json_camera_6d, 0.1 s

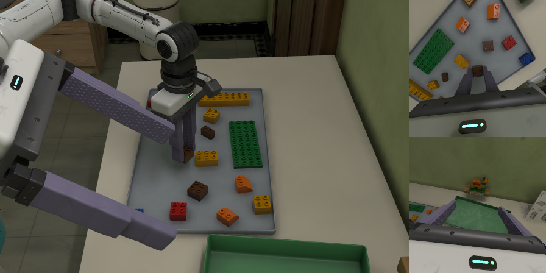R -43 38 479, 80 43 42, 5 64 -77, 128. L -44 30 1074, 2 77 64, -56 54 -63, 30. Base. Camera 774, -3 -77 -64
{"right": {"position": [-0.043, 0.038, 0.479], "rotation": [0.598, -0.636, -0.487, 0.055, 0.639, -0.767], "gripper": 0.128}, "left": {"position": [-0.044, 0.030, 1.074], "rotation": [0.831, 0.341, -0.439, -0.556, 0.538, -0.634], "gripper": 0.030}, "base": [0.000, 0.000, 0.000]}

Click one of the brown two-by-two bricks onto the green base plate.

{"right": {"position": [-0.043, 0.038, 0.479], "rotation": [0.599, -0.636, -0.488, 0.055, 0.640, -0.767], "gripper": 0.128}, "left": {"position": [-0.007, 0.003, 1.102], "rotation": [0.653, 0.474, -0.591, -0.757, 0.435, -0.487], "gripper": 0.021}, "base": [0.000, 0.000, 0.000]}
